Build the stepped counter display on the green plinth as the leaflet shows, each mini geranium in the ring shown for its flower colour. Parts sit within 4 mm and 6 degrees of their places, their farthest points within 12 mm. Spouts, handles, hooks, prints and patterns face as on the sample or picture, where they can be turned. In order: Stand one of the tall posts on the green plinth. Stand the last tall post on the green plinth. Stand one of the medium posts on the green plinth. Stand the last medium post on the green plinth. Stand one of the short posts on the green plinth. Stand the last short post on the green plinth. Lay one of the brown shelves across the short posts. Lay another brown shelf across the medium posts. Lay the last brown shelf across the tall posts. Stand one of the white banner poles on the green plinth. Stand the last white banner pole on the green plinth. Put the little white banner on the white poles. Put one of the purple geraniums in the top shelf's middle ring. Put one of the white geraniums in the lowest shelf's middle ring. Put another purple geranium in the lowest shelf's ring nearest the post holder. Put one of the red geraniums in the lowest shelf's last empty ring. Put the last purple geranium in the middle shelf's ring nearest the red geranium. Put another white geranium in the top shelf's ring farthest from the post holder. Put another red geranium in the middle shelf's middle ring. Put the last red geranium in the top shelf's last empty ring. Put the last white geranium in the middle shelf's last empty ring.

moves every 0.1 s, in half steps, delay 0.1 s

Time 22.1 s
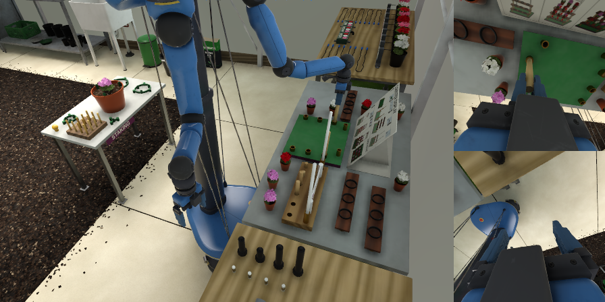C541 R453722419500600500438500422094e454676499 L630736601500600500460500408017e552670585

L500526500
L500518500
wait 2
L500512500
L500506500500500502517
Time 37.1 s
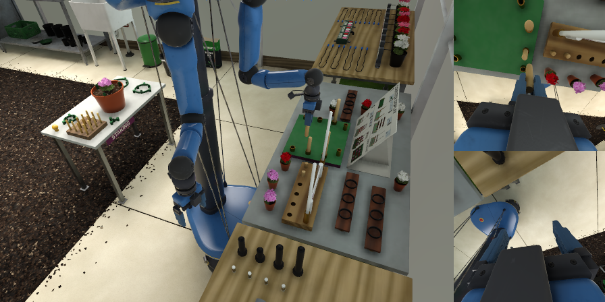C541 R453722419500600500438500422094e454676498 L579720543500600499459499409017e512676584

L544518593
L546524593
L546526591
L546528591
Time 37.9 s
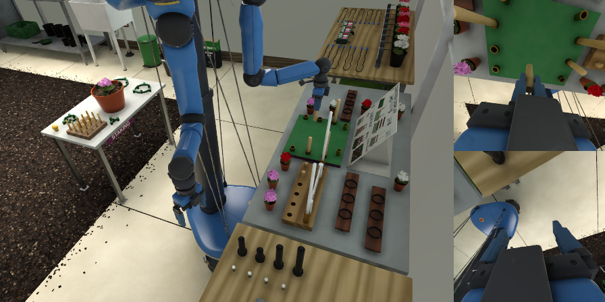C541 R453722419500600500438500422094e454676499 L598729583499600499459499409017e519676579

L546538587
L543544581
L537546573502498498500
L527542550
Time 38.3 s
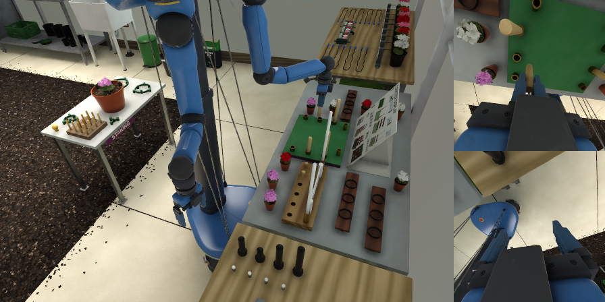C541 R453722419500600500438500422094e454676498 L608736602499600500459499409017e531676581

L514536527
L507522513
L502508504500500500500
hold
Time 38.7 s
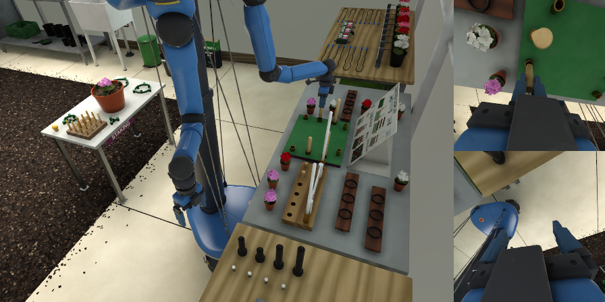C541 R453722420500600500438500422094e454676498 L612744609500600500460500408017e537675584

hold
L500514500
L500526500
L502530500
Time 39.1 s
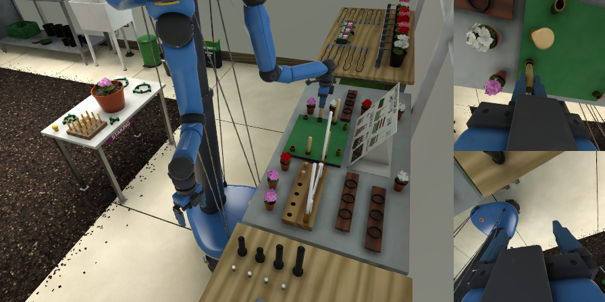C541 R453722419500600500438500422094e454676499 L612745609500600500460500408017e537675584

L500530500
L498532500
L498534500
L500526500
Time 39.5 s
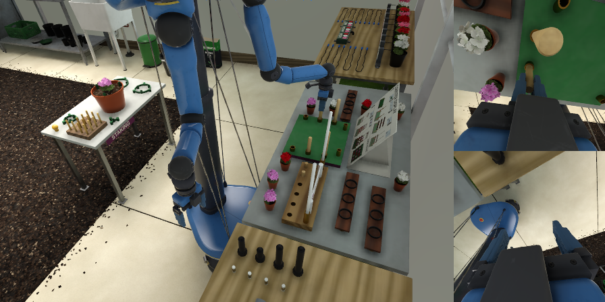C541 R453722419500600500438500422094e454676499 L612750609500600500460500408017e538674585

hold
hold
L498512500
L498506500500500500517
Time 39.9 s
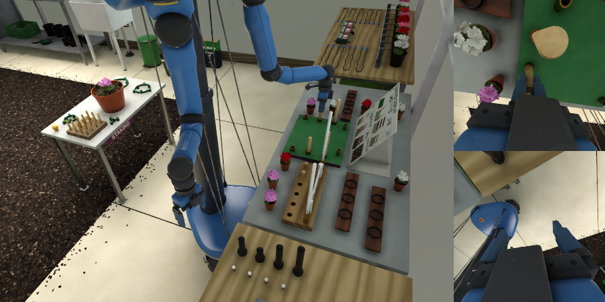C541 R453722419500600500438500422094e453676499 L612751609500600500460500408017e539674585

L500504500
hold
hold
hold
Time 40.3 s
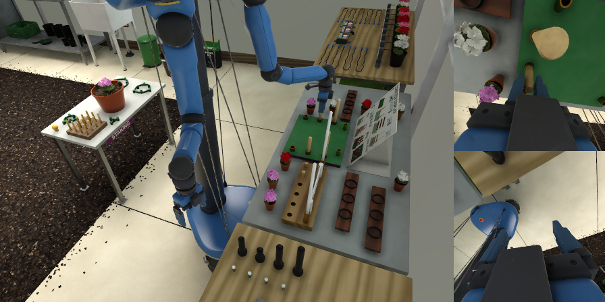C541 R453722419500600500438500422094e454676499 L612751609500600500460500408032e538674585

hold
L500500500
L498480500
L498458498
L496444494
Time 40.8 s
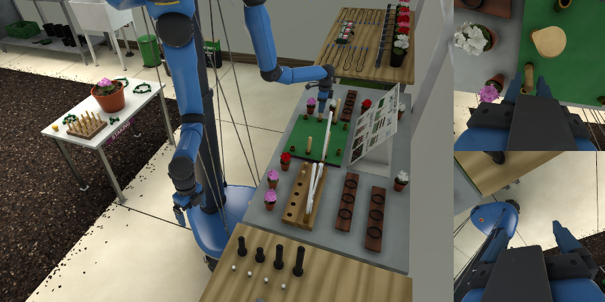C541 R453722419500600500438500422094e454676499 L612749609500600500460500408034e537675584

L495440486498500498504
L485450461498500496500
L470464432498500496500
L462474413496500496500
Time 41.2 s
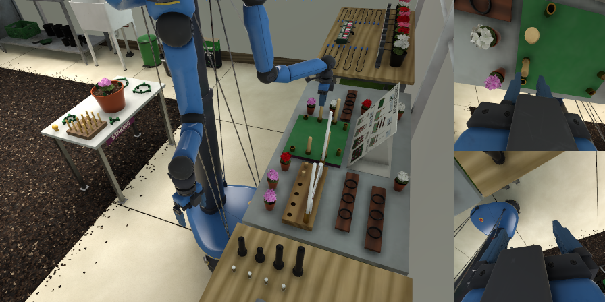C541 R453722420500600500438500422094e454676499 L610737605502600500460501408034e532675582

L458484405496500494500
L456492401496500494500
L454496401
L454500401498500498500
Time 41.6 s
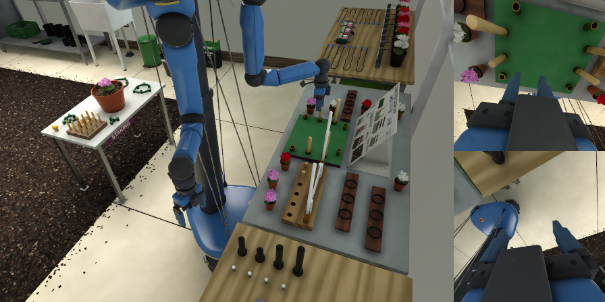C541 R453722419500600500438500422094e454676499 L601732584507600498460501408038e518676578

L454502401498500498500
L454504401
L454508401
L457514399
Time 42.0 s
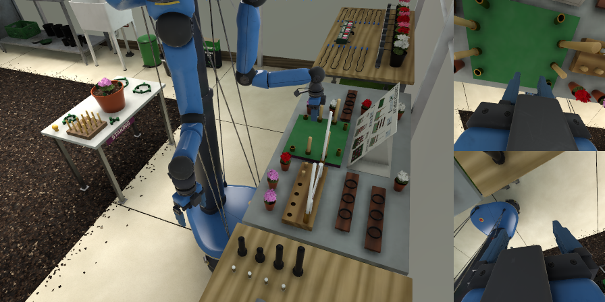C541 R453722419500600500438500422094e454676499 L591731563508600498460501408038e508675582

L457520399498500502500
L460528401500500504500
L466538406500500504500
L474550414500500504500
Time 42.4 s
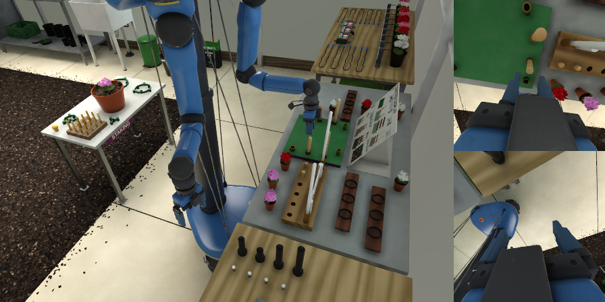C541 R453722419500600500438500422094e454676499 L581735541507600498460501408038e510675586

L481558423500500506500
L487568431499500508500
L488576437502500506500
L493566455502500504500
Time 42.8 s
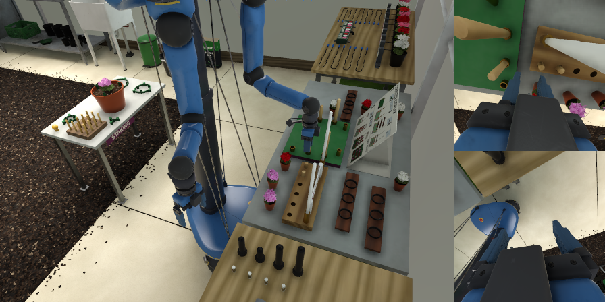C541 R453722419500600500438500422094e454676499 L576747524503600499460500408038e519676580

L496548474500502504500
L499526490
hold
L500502500
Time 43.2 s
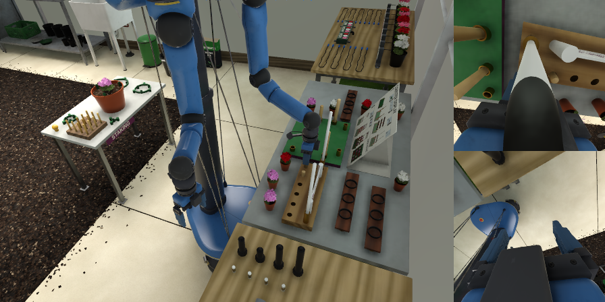C541 R453722419500600500438500422094e454676499 L575757517500600500460500409038e525676574

hold
L500506500
L500520498
L500534498500500500462
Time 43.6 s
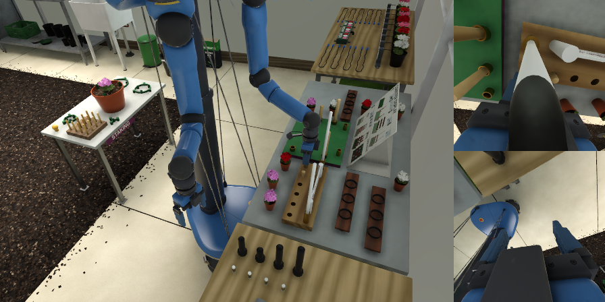C541 R453722420500600500438500422094e454676499 L575758517500600500460500409038e525676574

L500540500
L500536500
L500522500
hold
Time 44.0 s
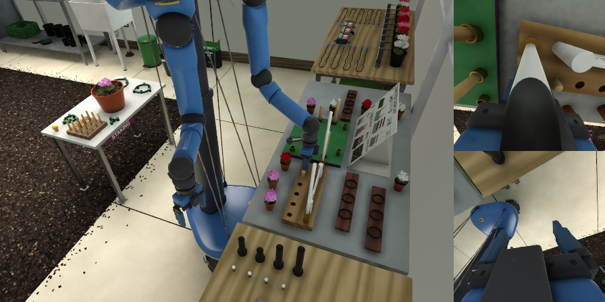C541 R453722419500600500438500422094e454676499 L575765517500600500460500409038e527676572

hold
hold
hold
hold
L500482500
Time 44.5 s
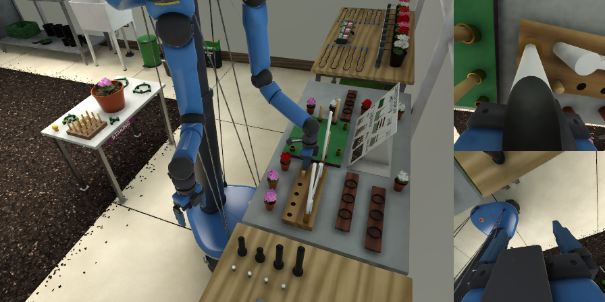C541 R453722419500600500438500422094e454676499 L575766517500600500460500409016e527676572

L500462502
L497448510
L492440524
L483444549
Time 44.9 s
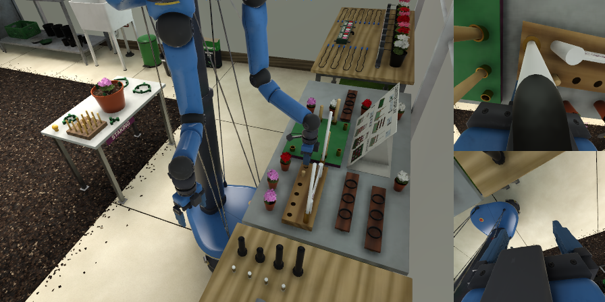C541 R453722419500600500438500422094e454676499 L575758517501600500459500409016e524676575

L477456575
L472474590
L470492596
L470512592
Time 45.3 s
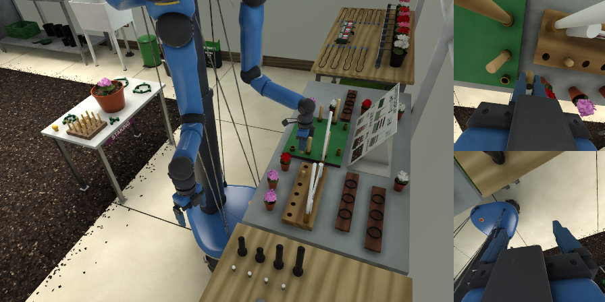C541 R453722419500600500438500422094e454676498 L570748532500600500459500409016e513676586

L475528581
L482536553
L490534529
L497522512
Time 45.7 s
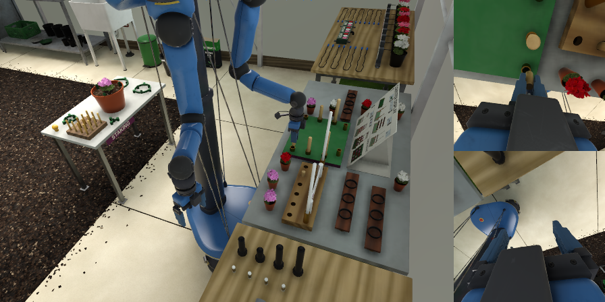C541 R453722420500600500438500422094e454676499 L565752549500600500460500409016e501673592

hold
hold
hold
L500514502
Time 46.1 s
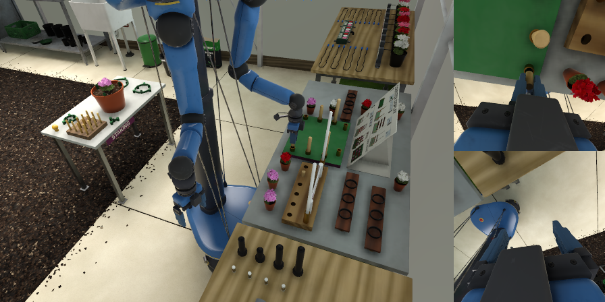C541 R453722419500600500438500422094e454676498 L565755551500600500459500409016e500673592

L500526502
L500530500
L500532498
L500532500
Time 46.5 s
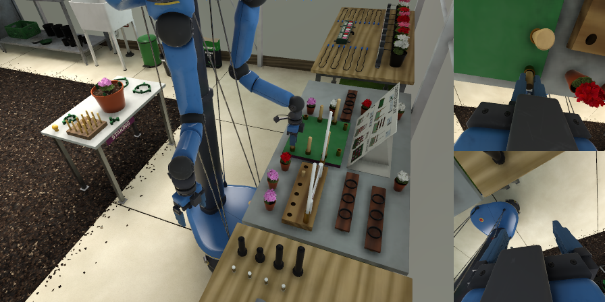C541 R453722419500600500438500422094e454676499 L565759551500600500460500409016e501673591

L500534502
L500524502
hold
hold
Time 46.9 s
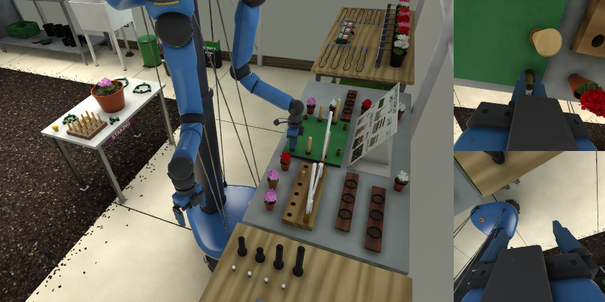C541 R453722419500600500438500422094e454676499 L565763551501600500459500409016e503674590

L498508502
L498504502500500500517
hold
hold
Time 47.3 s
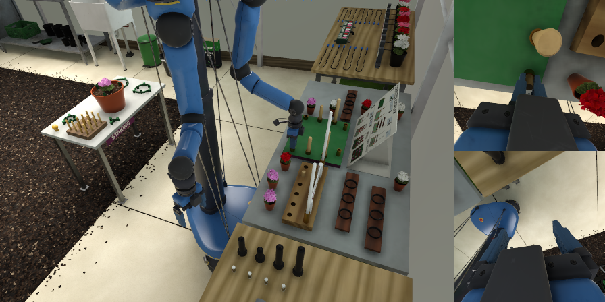C541 R453722419500600500438500422094e454676499 L565763551501600500459500409016e502674591

hold
L500502500
hold
L500498500
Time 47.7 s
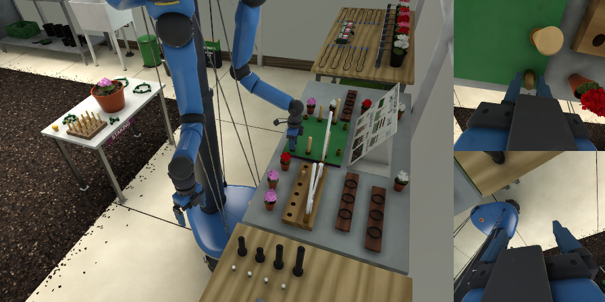C541 R453722419500600500438500422094e454676498 L564763551501600500459500409033e502674591

L500482500
L500464498500500500504
L501454488
L502454472
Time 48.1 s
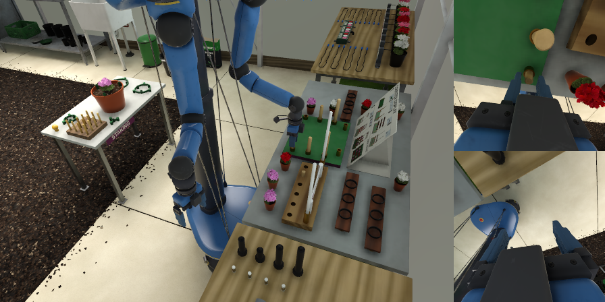C541 R453722419500600500438500422094e454676498 L565757550501600500460500409033e501673591

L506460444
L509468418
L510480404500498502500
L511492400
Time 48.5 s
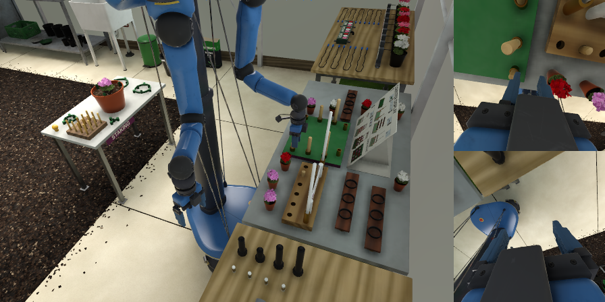C541 R453722420500600500438500422094e453676499 L566748536501600500460500408037e507674591

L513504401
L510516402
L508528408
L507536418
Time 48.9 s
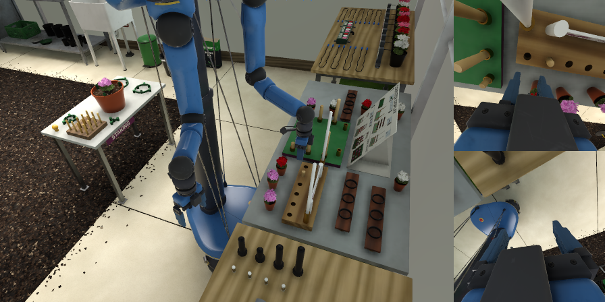C541 R453722419500600500438500422094e454676499 L568750514500600500460500408037e520676579

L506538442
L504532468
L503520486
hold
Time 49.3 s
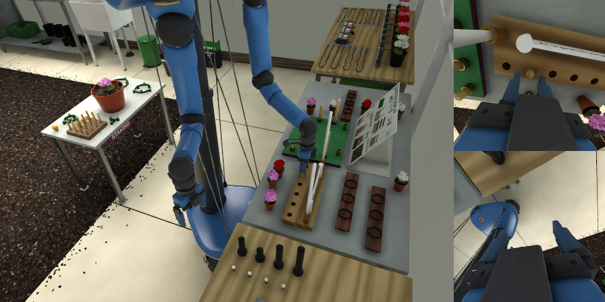C541 R453722419500600500438500422094e454676499 L569757503500600500460500408037e528675568

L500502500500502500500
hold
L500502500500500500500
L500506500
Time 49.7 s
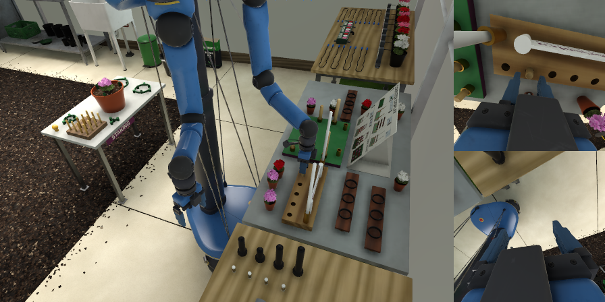C541 R453722420500600500438500422094e454676499 L569757503500600500460500409037e528675567

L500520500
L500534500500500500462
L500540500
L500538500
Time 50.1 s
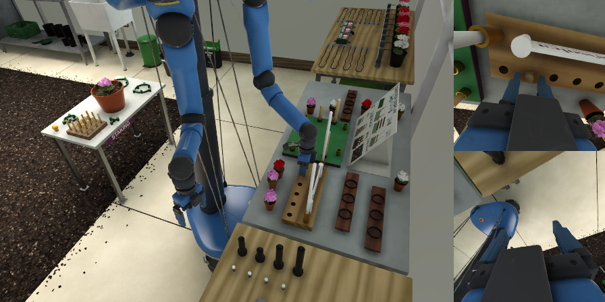C541 R453722419500600500438500422094e454676499 L569762503500600500460500408037e529675566

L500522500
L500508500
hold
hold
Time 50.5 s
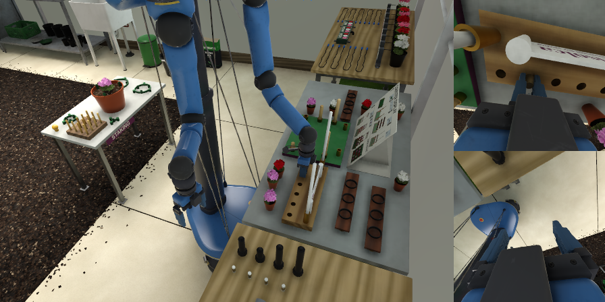C541 R453722419500600500438500422094e454676499 L569766503500600500460500408016e530675564

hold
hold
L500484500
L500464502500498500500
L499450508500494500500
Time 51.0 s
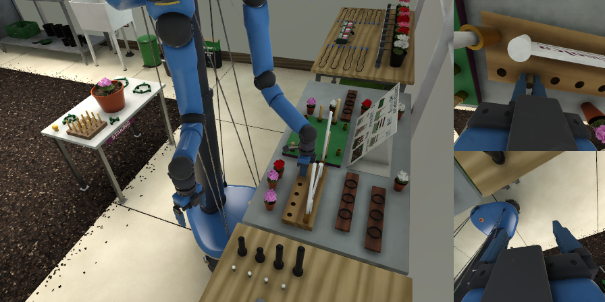C541 R453722419500600500438500422094e454676499 L569763503500600500460500408016e530675565

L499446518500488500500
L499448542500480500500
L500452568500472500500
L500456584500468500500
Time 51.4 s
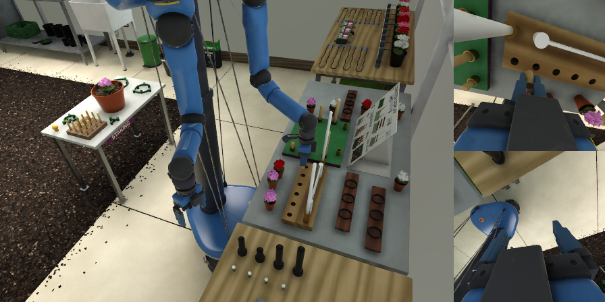C541 R453722419500600500438500422094e454676499 L569751510500600500471500404016e525676572

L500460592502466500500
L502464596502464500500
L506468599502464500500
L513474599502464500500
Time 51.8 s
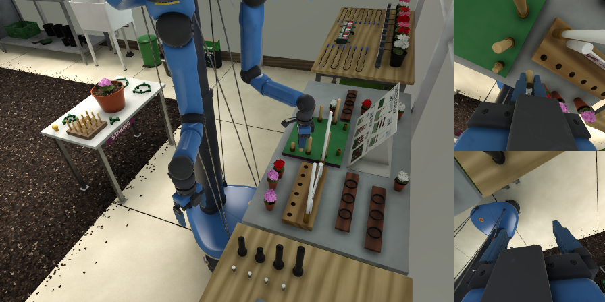C541 R453722420500600500438500422094e454676498 L570741530500600500497500400016e515676585

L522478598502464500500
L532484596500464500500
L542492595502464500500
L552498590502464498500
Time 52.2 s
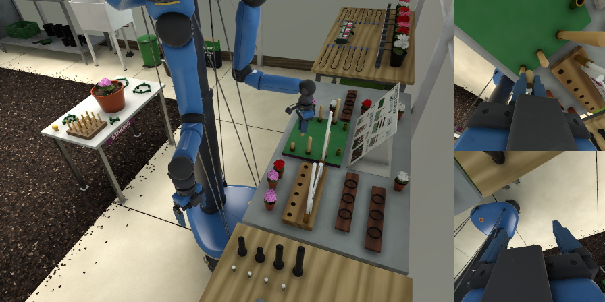C541 R453722419500600500438500422094e454676499 L575736551499600499525499403016e504674588

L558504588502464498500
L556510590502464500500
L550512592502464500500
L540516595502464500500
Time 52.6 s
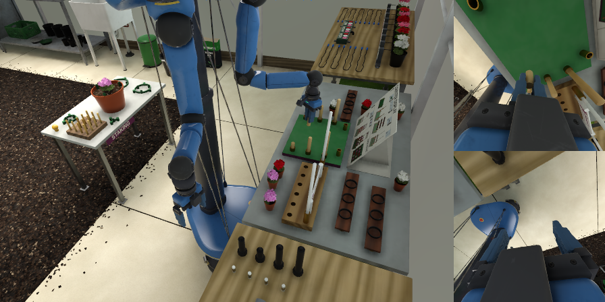C541 R453722419500600500438500422094e454676499 L587737571500600499550500413016e507675581

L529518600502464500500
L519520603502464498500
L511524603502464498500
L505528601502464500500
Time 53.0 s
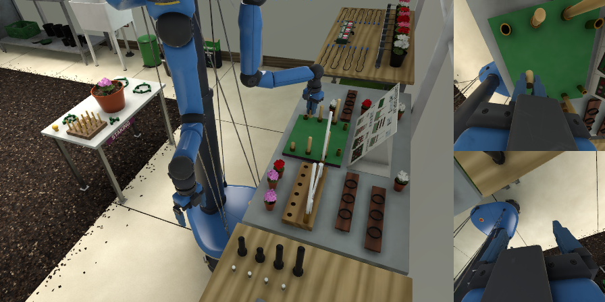C541 R453722419500600500438500422094e454676498 L593741593500600500572500430016e514676578

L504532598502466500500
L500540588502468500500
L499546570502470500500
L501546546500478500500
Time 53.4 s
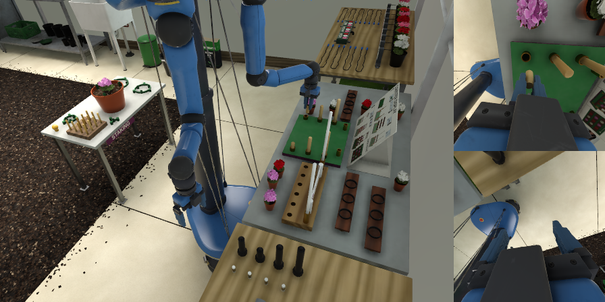C541 R453722419500600500438500422094e454676499 L593748612500600500587500451016e521676579

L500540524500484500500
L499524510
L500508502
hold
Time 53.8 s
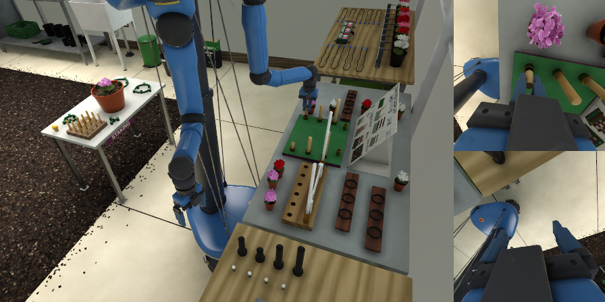C541 R453722420500600500438500422094e454676499 L593755617500600500591500460016e525676581

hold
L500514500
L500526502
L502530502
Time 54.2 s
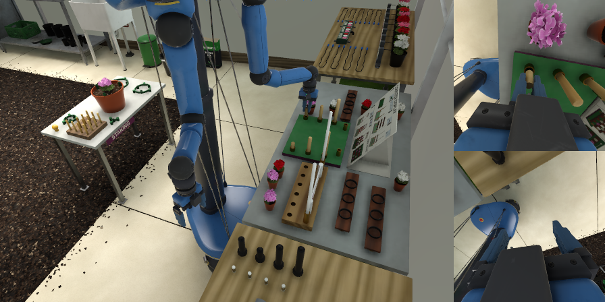C541 R453722419500600500438500422094e454676499 L593756617500600500591500459016e525676581

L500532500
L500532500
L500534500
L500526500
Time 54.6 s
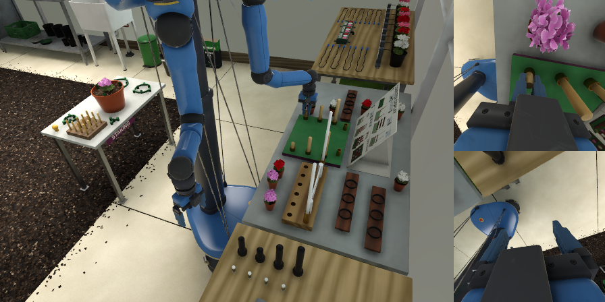C541 R453722419500600500438500422094e454676499 L593762617500600500591500459016e527676582

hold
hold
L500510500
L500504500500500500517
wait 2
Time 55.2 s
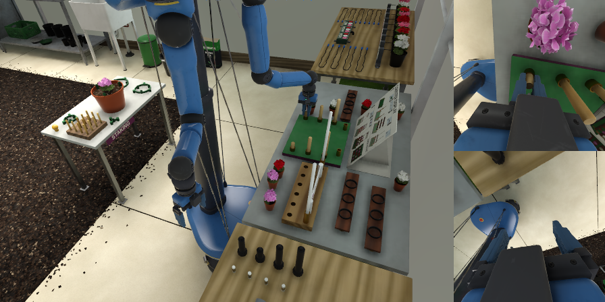C541 R453722419500600500438500422094e454676499 L593762617500600500591500459016e527676582

hold
hold
hold
L502498500
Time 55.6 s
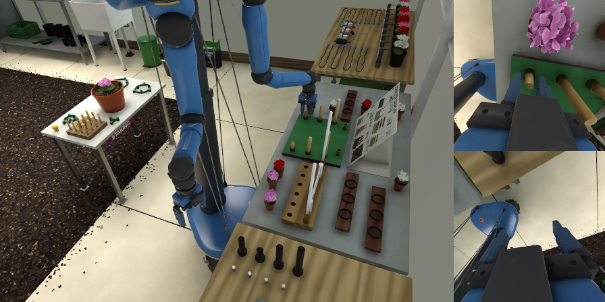C541 R453722419500600500438500422094e454676499 L593763617500600500591500459033e527676582

L500484500
L498468500500498500540
L492448501500494500540
L482436505500490500540
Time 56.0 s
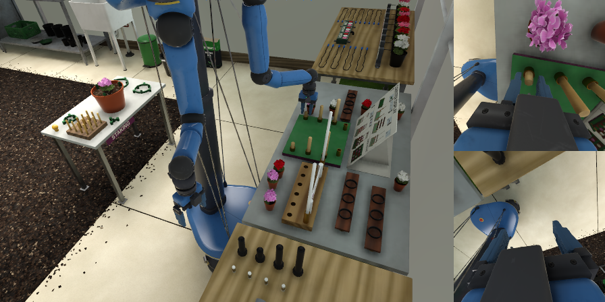C541 R453722419500600500438500422094e454676498 L594758617500600500592500460033e526676582

L467432512498488500534
L459434517498490502500
L476442522500492502500
L500456526
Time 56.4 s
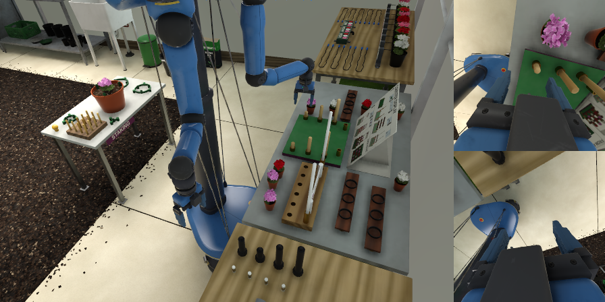C541 R453722419500600500438500422094e454676499 L587743620500600499594500467075e520676578

L530480528
L550502525
L547516509
L532520498502502500500
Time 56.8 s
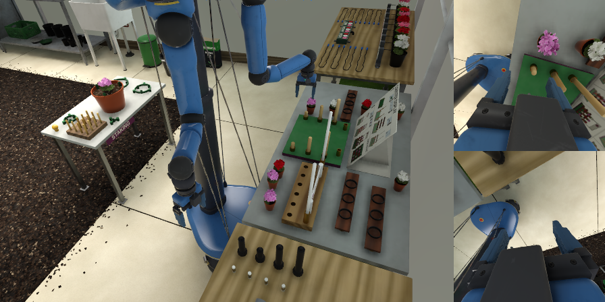C541 R453722419500600500438500422094e454676499 L592737625500600500595500469075e526676582

L516514495
hold
L498500500500500498500
hold
